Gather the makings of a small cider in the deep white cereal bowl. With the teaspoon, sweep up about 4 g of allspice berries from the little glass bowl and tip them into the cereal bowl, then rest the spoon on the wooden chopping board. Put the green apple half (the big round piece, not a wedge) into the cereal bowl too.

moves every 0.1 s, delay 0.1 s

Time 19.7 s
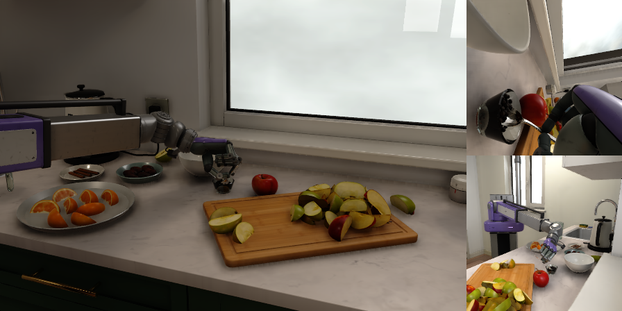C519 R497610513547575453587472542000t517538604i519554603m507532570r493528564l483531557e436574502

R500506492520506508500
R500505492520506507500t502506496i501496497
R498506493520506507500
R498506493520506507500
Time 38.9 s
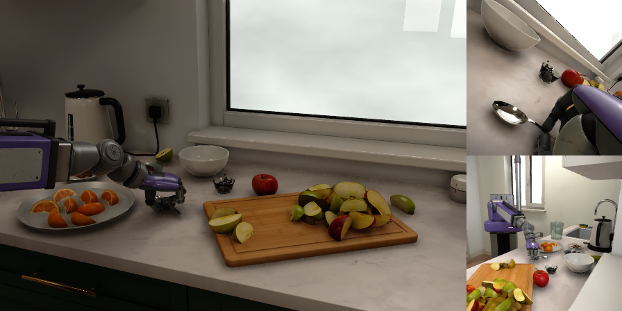C519 R460624496521596516584474548000t517538603i519556603m506534578r492530571l483531563e413576453

Rt501500500i500499500r500500499
R500501500t500499501i500501500r500501500
Rt500498501r499500500
Rt501497501i500501500r500499500
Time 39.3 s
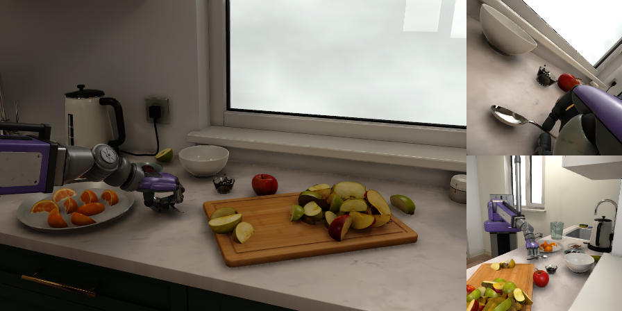C519 R460623496525595518583470547000t517539603i519557604m506534578r492530571l483531564e411577452

R501501499r500500499
Rt501494501i500503500r500500499
Rt501491503i499504500
Rt501490504
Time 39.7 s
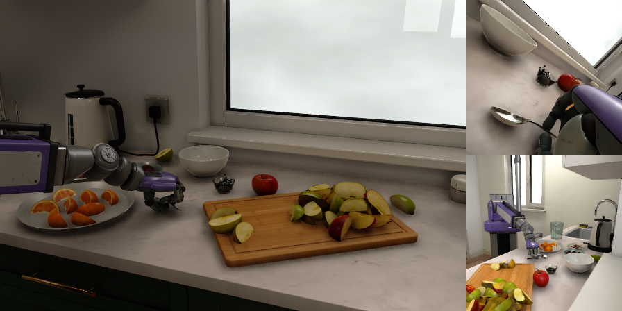C519 R460623496524595518583470547000t517539601i519559604m506534578r492530571l483531564e411577452

Rt501489504
Rt501488504
R500503499500500500500t501488503
R500504499499500501500t501488503
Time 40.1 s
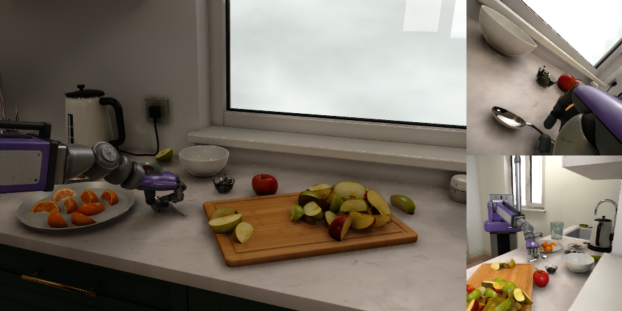C519 R460622496524595518583470547000t517536602i518562604m506534578r492530571l483531564e411577452

R501505498495500507500t501488503
R501505498491501512500
R500505499488500516500t501489503
R499504499488500516500
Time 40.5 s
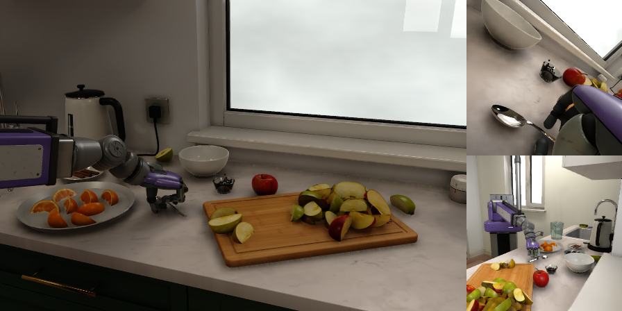C519 R460624496511599508586487549005t518528604i518562604m506534578r492530571l483531564e417573456

R499502499492500512500t500496500
Rt499500499
Rt499502499
Rt499507499i500501501m500501503r500500502l500500502
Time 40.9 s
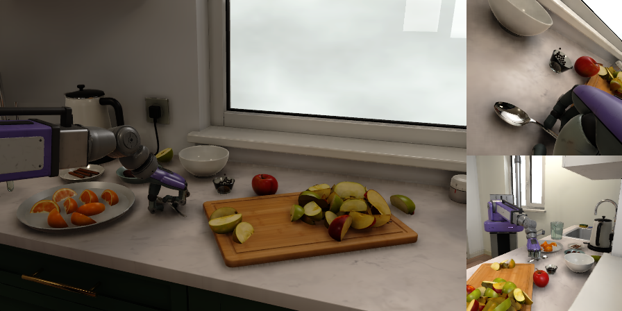C519 R459625496500600500587500550008t518525603i518562604m506534578r492530571l483531564e421570459

Rt500508501m500501505r500501503
Rm500501505l500500502
Rt500503500m500501504r499501503l500501502
R500499499500496500500t500501500l500501502
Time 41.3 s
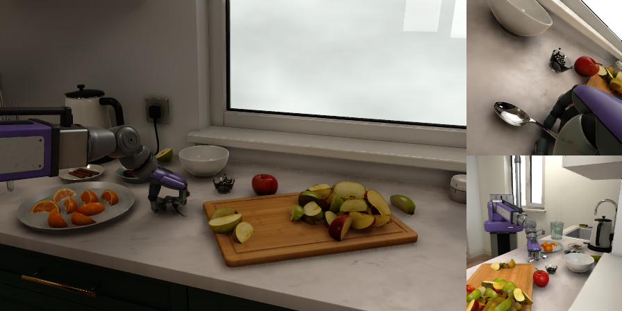C519 R459624496500600500587500550002t518532604i519562604m506535583r492531574l482531566e421570459

R501499498500490500500m500501502l500501502
R502499498500485500500r500500501l500501502
R503499498500482500500
R503500498500482501500l500500502
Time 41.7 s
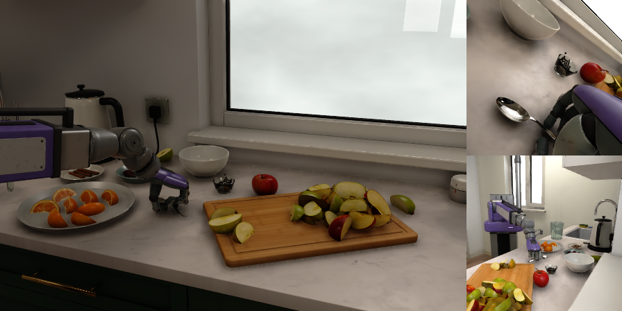C519 R459624495500600500579500561001t518533604i519562605m507536586r491531577l482532568e423570457

R503500497500482501500
R502500498500486500500
R501499498500492500500
hold
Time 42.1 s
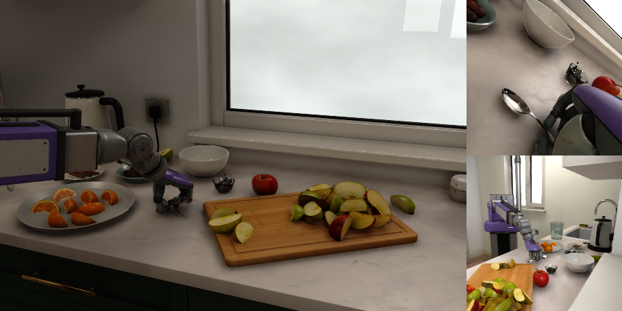C519 R460624495500600500565500576001t518533604i519562604m507536586r491531577l482532569e428570454

hold
hold
R500500499
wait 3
Ri499501500
hold
R500500499t500503500i500497500m500500501r500500501l500500502
Rt500505500i501496500
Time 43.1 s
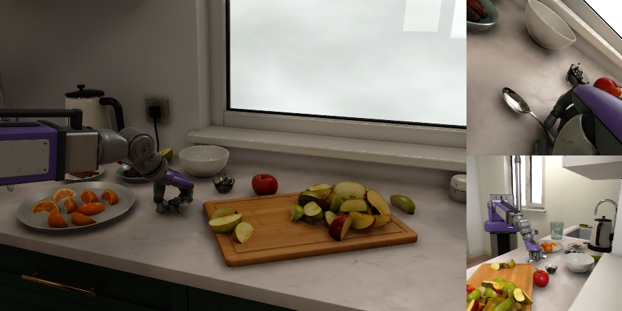C519 R460625495499600500564501577001t518533604i518562604m507536586r491531577l482532569e428570454

Ri501496500
Rt500503500i501496499
Rt500502500i500496499r500500499
Rt500499500i500499500
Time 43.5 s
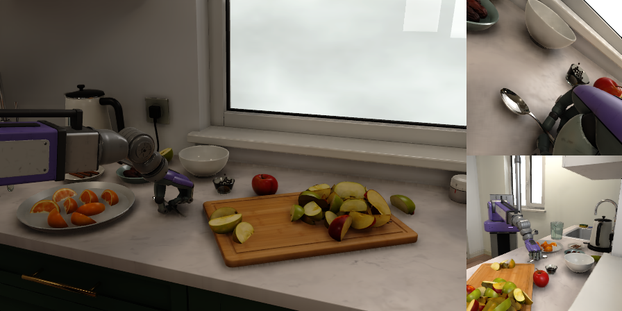C519 R461625495499600500564501577000t517538604i519557604m507536587r491531579l482532571e428570454

R500500499t500499498i500499499m500499498r500500497l501500498
Rm500498496r500499496l501500497
Rt500502499i500498499m500498496r500499496l501499497
Rm500499496r500499496l501500497
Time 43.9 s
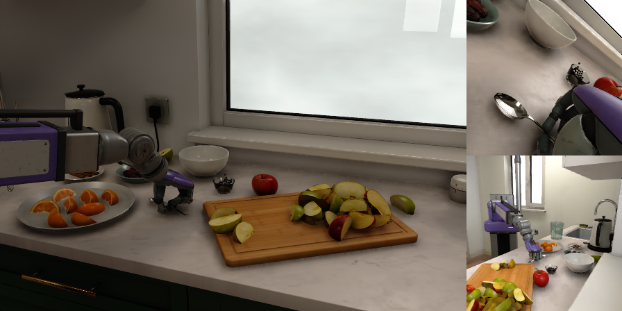C519 R461625495499600500564501577000t517537603i519556603m507535584r491531576l482532568e428570454

Rm500499497r500499496l501500497
R499500499m500499497r500499496
Rt500502499i500498499m500500497
Rr500500497l501500499
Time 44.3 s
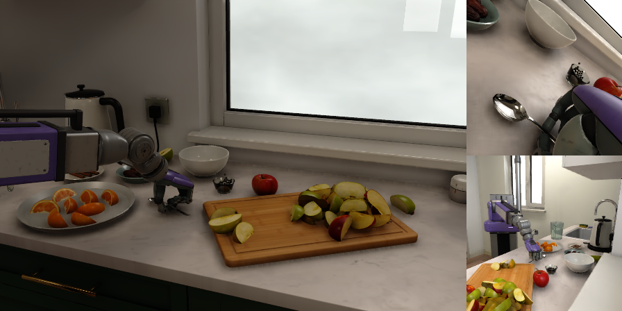C519 R460625495499600500564501577000t517538603i519556603m507534580r492530572l482531564e428570454

R500500499
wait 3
R500499499t501503498i501496498m500499499r500500498l501500500
R500497499t501504498m500499496r500499496l501500498
R500494499l501500496
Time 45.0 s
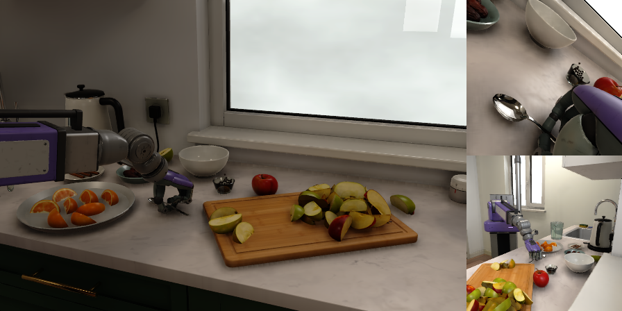C519 R460625495499600500564501577000t517538603i520556603m507534578r492530570l483531563e428570454

R500490499m500499496r500499496
R500486499m500499496r500500496l501500497
R500482499
R500482499
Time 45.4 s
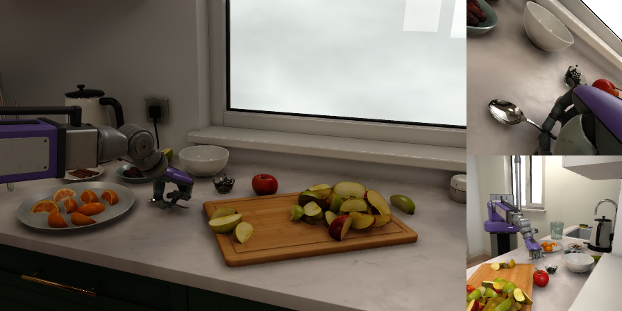C519 R460622495499600500564501577000t517538603i520556603m507532573r492529566l483531559e428568454

R500486499t501504498m500500498r499500497
R499492499
hold
hold
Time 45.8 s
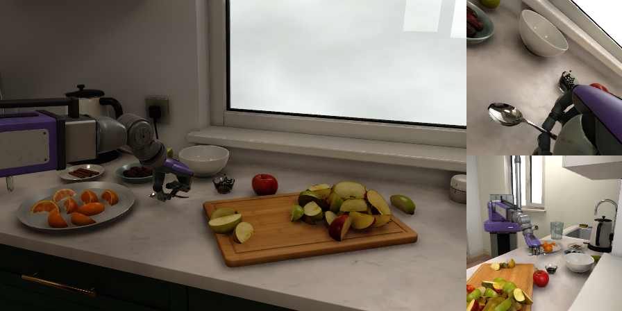C519 R460617495499600500564501577000t518538603i520556603m507532570r492528564l483531557e428564453

R500499499
hold
R502497500499500499500
R505493501497501497500
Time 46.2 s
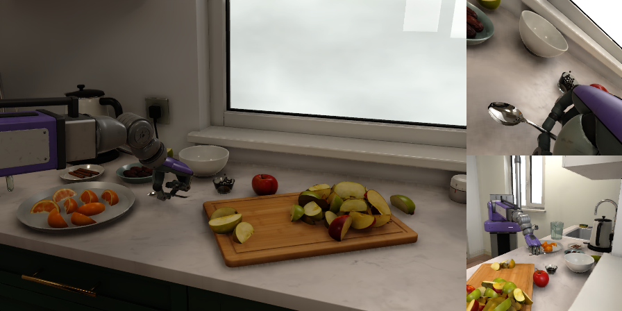C519 R460617495499600500564501577000t518538603i520556603m507532570r492528564l483531557e428564453

R510488504493503494500
R515483507490504490500
R519479510488505487500
R521478511488505486500
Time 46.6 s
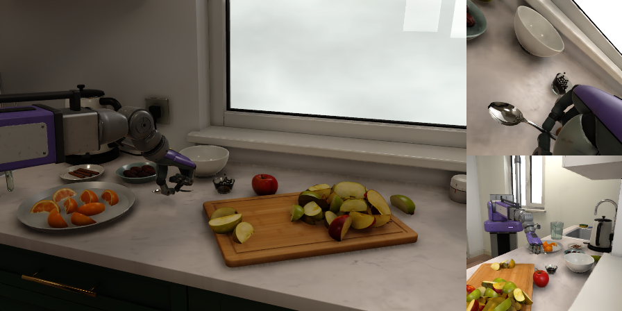C519 R464613496506599492567502575000t518538603i520556603m507532570r492528564l483531557e428560459

R522479511487506486500
R522480511486506486500
R522482510486506486500
R522484511486505485500
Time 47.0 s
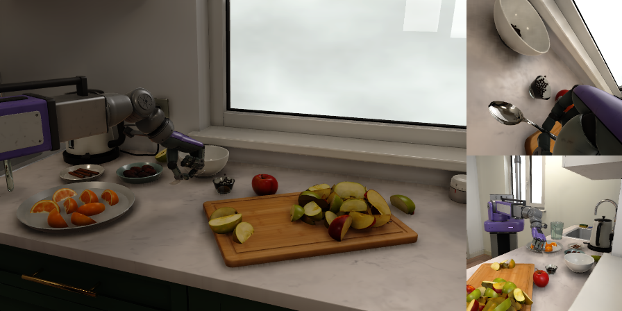C519 R474604501525593472573501569000t518538603i520556603m507532570r492528564l483531557e428555475

R522485511487505485500
R522486511486505485500
R522488510487506486500
R522490510486506486500
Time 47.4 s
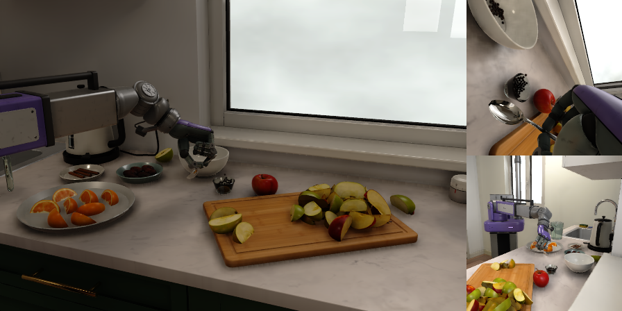C519 R483598505539580454577499563000t518538603i520556603m507532570r492528564l483531557e430556488

R523491511486506486500
R523493511486505486500
R522494511487505485500
R521495510487505486500
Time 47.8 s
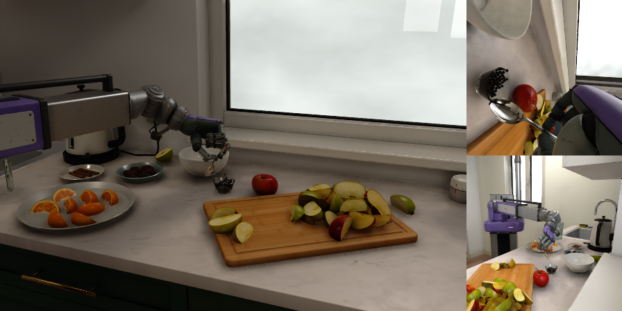C519 R492595509548562438581495558000t518538603i520556603m507532570r492528564l483531557e434561502

R518497508489504488500
R515498506491503491500
R509498503494502494500
R504499500497501497500
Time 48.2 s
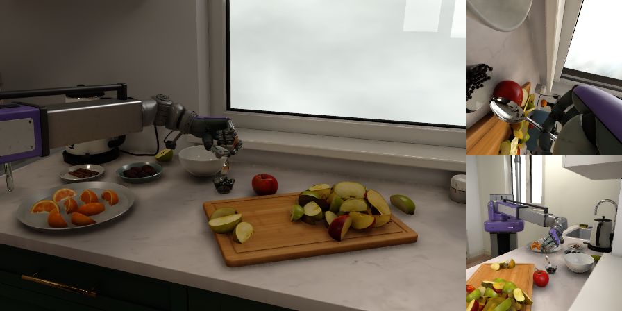C519 R499594512552547429583491555000t518538603i520556603m507532570r492528564l483531557e437566509

R501499499
hold
hold
R498502499498499498500
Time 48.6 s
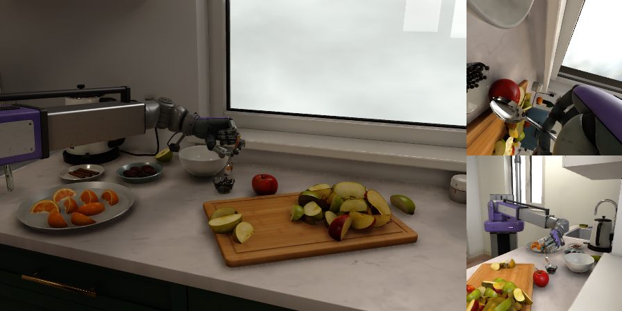C519 R500593512553544427583490554000t518538603i520556603m507532570r492528564l483531557e437568510

R497507500496499497500
R495514501493498495500
R494519502491498493500
R494521502492498494500
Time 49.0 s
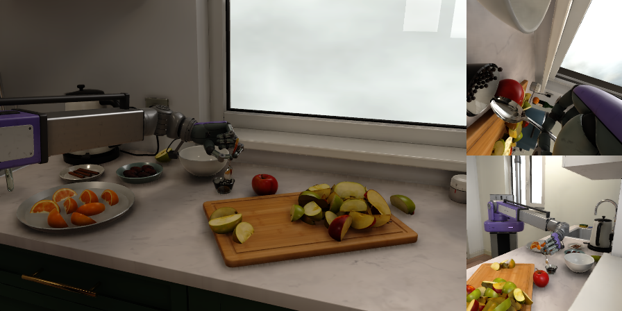C519 R499597512556537426582489556000t518538603i520556603m507532570r492528564l483531557e436572511

R495519503495499496500
R497514502502499500500
R497509501509499504500
R498506499515500508500
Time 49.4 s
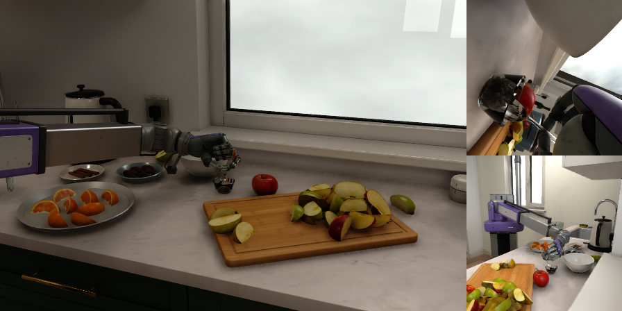C519 R497604514558534426581488558000t518538603i520556603m507532570r492528564l483531557e433582512

R499504498517502510500
R500504498519504511500t501505497i500497499
R500504497519505511500
R500505495519506510500
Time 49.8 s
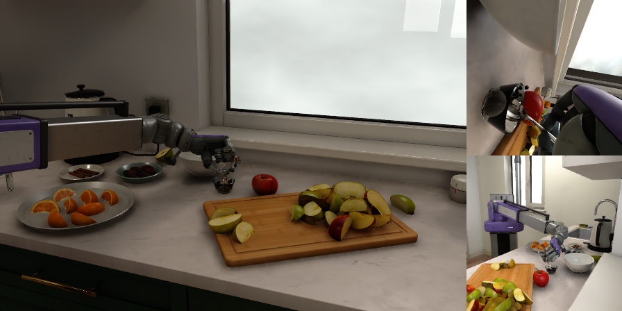C519 R497607514549558435585486552000t518539603i519556603m507532570r492528564l483531557e436575509

R500505493519508509500
R501506493519509509500
R500507493518509509500
R499507493518509508500
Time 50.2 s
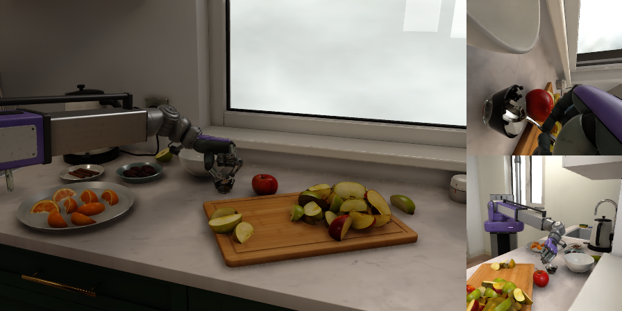C519 R497610512536575445590486540000t518539603i519556603m507532570r492528564l483531557e439571506

R499506492519509507500
R499505492520509507500
R498505493520509506500
R497505494519510506500
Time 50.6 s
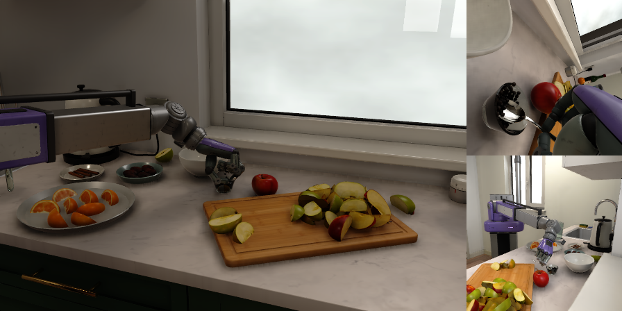C519 R496614510521591465596487524000t518539603i519556603m507532570r492528564l483531557e444568498

R497505494519510505500
R497505494520509505500
R497505494520508504500
R497505494521508503500
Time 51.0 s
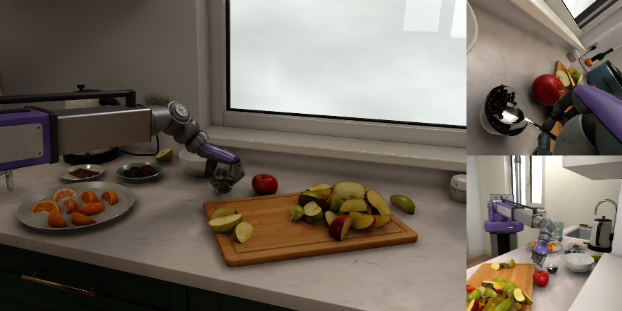C519 R495617509511599487599490509000t518539603i519556603m507532570r492528564l483531557e445567490

R497504494521507503500
R498503493521507503500
R498502493520505503500
R498499494518504505500
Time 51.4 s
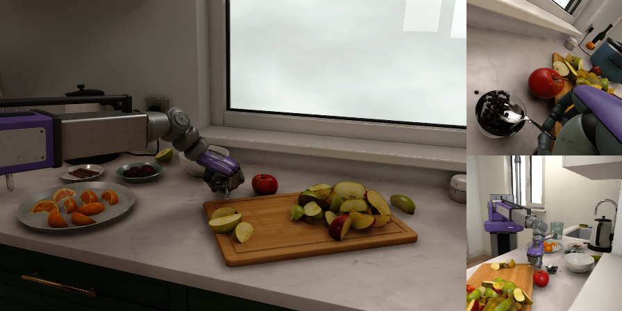C519 R494619509508599510600493499000t518539603i519556603m507532570r492528564l483531557e445568483

R499495494516501507500
R500489496515500506500
R500484497515500504500i501496498
R499476499511500502500
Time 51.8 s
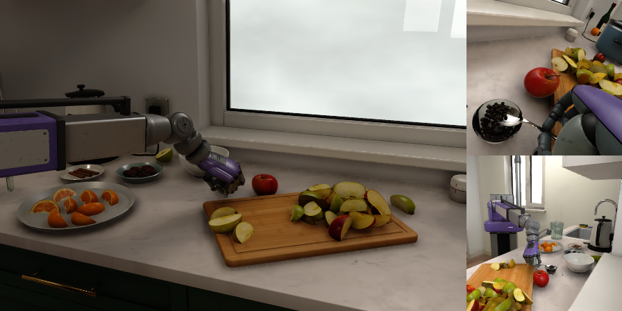C519 R493617508500595531600501496000t518539603i519556603m507532570r492528564l483531557e447567473

R499470500506500501500
R500465500501499500500
R499465502499499499500
R497470508498497500500
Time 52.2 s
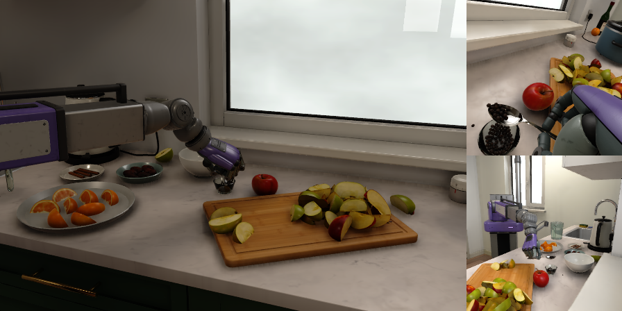C519 R493605508499593537600502496000t518539603i520556603m507532570r492528564l483531557e447560470

R495478516498494500500
R493488526498490500500
R491495533499488499500
R489500538499487499500
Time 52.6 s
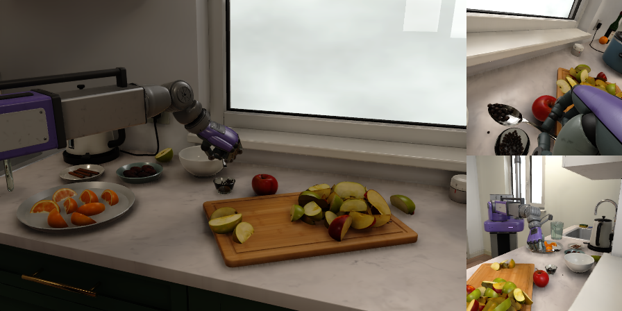C519 R491598518496594534600502507000t518539603i520556603m507532570r492528564l483531557e448552476

R489501540500486500500
R489502541500486500500
R489502541500486500500
R490501537500488500500
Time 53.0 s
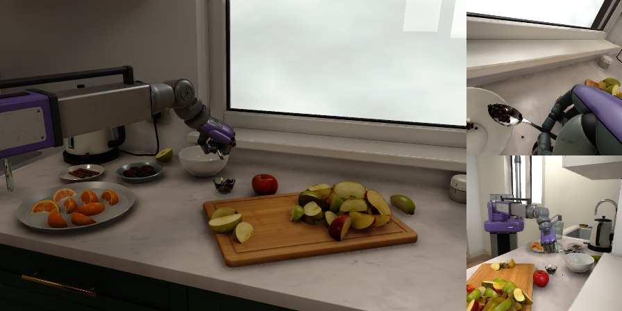C519 R487599531491594532597502523000t518539603i520556603m507532570r492528564l483531557e448552485

R490501532500489500500
R493500523500492500500t501504498i501495497
R495500515501494500500
R497499507
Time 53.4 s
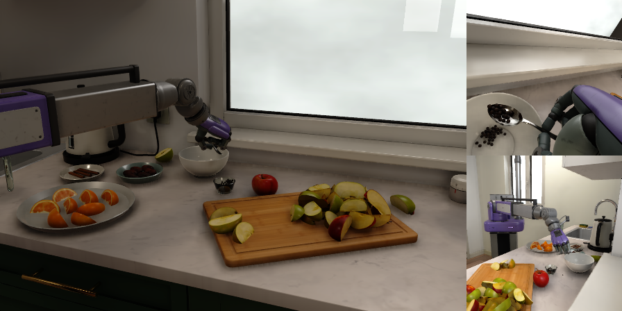C519 R483600543487595530593502535000t518538603i520555603m507532570r492528564l483531557e449553494

hold
hold
hold
hold
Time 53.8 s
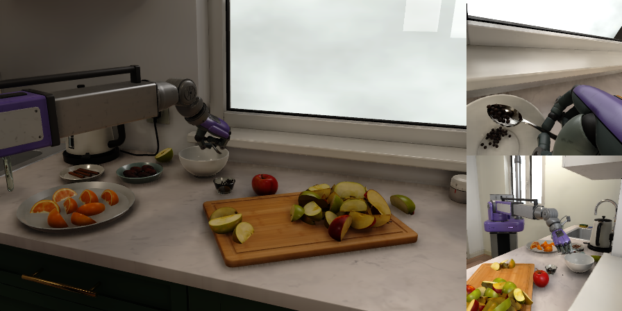C519 R483600544486594530593502537000t518538603i520555603m507532570r492528564l483531557e449553495

hold
hold
hold
hold
